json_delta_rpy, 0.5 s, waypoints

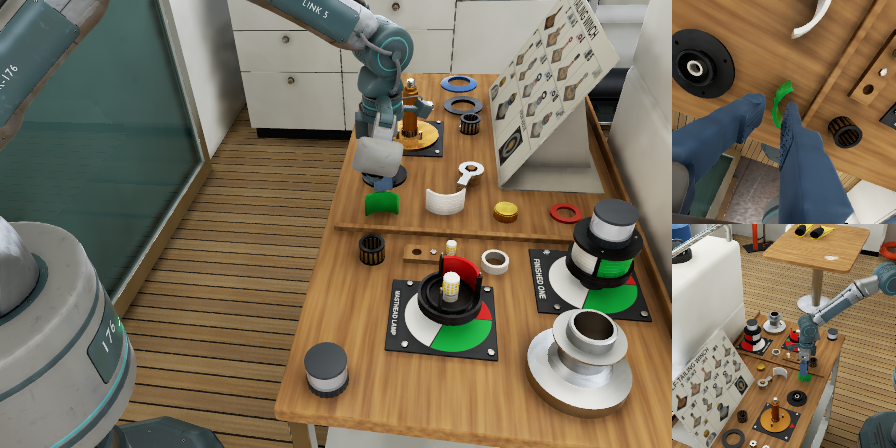R 665 134 74, 0 -1 -100, -19 -98 1, 22. Camera 473 -624 634, 10 76 -64, 98 -19 -7

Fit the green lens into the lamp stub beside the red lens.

{"arm": {"position": {"x": -1.7, "y": 3.6, "z": -42.9}, "rotation": {"roll": 0.2, "pitch": 0.0, "yaw": -0.5}}}
